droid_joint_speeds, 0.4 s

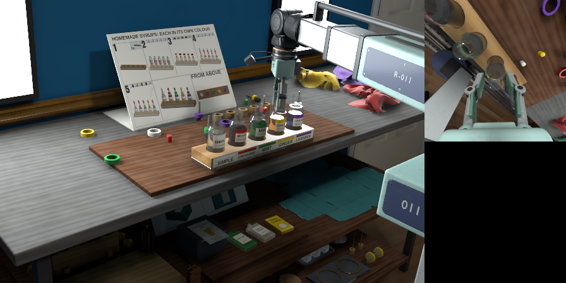R joints 106 91 100 103 0 -91 -68, -135 -636 133, 0 0 -100, -61 -79 0, 44. Torso joints 655. Base. Camera 900 277 588, -60 -69 -39, -77 64 5

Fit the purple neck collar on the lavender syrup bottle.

[-0.01, 0.15, 0.013, 0.013, 0.00, -0.15, 0.26, 0.54, 0.000, 0.000, 0.000, 0.000]
